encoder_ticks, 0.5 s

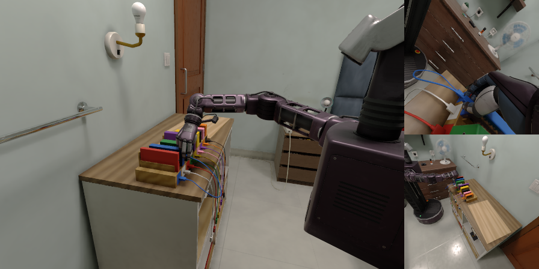R joints 98 23 -99 62 -43 76 95, 546 -21 875, 8 8 -99, -43 90 4, 8, tips 14 28 105, 21 49 105, 6 48 105, -9 36 47, -18 36 43. Torso joints 508. Base. Camera 54 476 1214, 61 -71 -34, -75 -66 3
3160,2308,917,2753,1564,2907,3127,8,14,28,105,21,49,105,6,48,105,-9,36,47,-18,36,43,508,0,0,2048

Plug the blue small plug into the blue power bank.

3157,2296,918,2728,1565,2915,3118,0,12,40,101,19,43,103,5,41,102,-9,35,47,-18,35,43,508,0,0,2048
